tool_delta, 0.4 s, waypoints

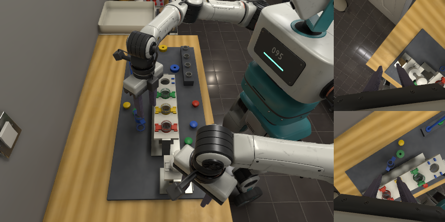R -60 594 473, 0 100 0, 61 0 79, 54. L 86 582 176, 0 100 0, -76 0 65, 50. Base. Camera 777, 1 79 61, 100 -2 0

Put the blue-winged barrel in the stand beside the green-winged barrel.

R545500542500500539500 L500500499
